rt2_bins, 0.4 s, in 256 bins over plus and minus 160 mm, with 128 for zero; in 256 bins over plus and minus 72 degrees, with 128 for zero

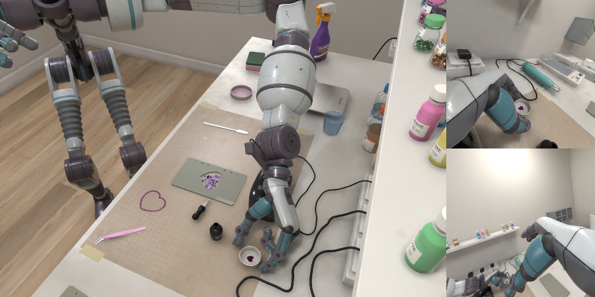R 614 -26 440, 29 76 -58, 92 -7 38, 119, tips 21 -14 152, 30 130 154, 6 130 155. L 879 299 19, 25 -70 -67, -94 -33 0, 38, tips 22 -17 154, 21 -98 155, 8 -54 93. Camera 1212 105 700, -67 25 -69, 35 94 0

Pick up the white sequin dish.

0 128 128 128 128 128 128 0 128 128 128 128 128 128 128 128 128 131 126 128 128 128 128 231 128 122 127 129 135 127 128 128 127
